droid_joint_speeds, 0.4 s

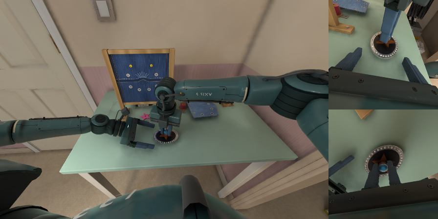R joints 96 3 -101 88 -84 80 -91, 411 68 39, 1 0 -100, -9 -100 0, 21. L joints 63 71 -92 117 146 -24 92, 395 128 19, 22 -89 -40, -97 -24 0, 98. Torso joints 256. Base. Camera 112 16 432, 74 15 -66, 19 -98 0

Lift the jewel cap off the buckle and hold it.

[-0.06, 0.01, 0.07, -0.01, -0.05, 0.07, -2.03, 1.00, 0.00, 0.00, 0.00, 0.00, 0.00, 0.00, 0.00, 0.11, 0.000, 0.000, 0.000, 0.000]
